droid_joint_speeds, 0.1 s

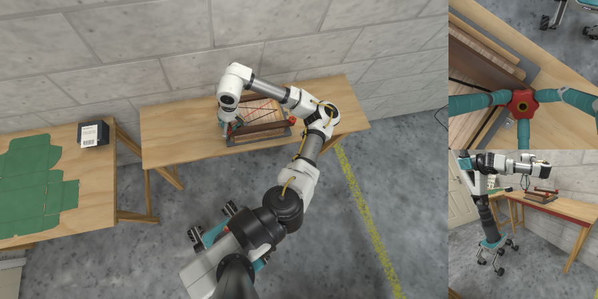R joints 68 66 -50 114 -94 107 152, 439 -292 925, 0 0 -100, 33 94 0, 30, tips 0 -21 198, 18 11 199, -18 11 199. Torso joints 289. Base. Head -34 69. Camera 98 -41 1788, 30 -20 -93, -56 -83 0

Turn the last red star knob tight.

[0.00, 0.00, 0.00, 0.00, 0.00, 0.00, 0.00, 0.86, 0.000, -0.091, 0.021, 0.101, 0.070, 0.030, -0.091, 0.081, 0.031, 0.000, 0.000, 0.000, 0.00, 0.00, 0.00]
